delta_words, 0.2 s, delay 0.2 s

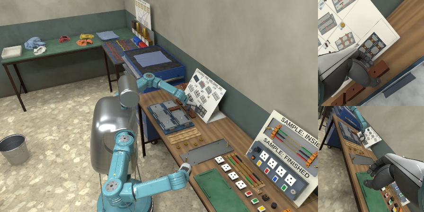R 101 1007 790, 12 97 23, 43 -26 87, 22, tips 15 29 124, 22 65 125, 4 65 125. L 226 1170 1559, 0 100 0, -92 0 -39, 48, tips 15 -15 124, 21 -78 125, 4 -78 125. Base. Camera 1198, -2 57 82, 100 4 0

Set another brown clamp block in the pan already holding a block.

R open 1t500500500i500500500m500500500 L down 14 away 1 tipaway 0 close 1t500500500i500500500m500500500 B500500500
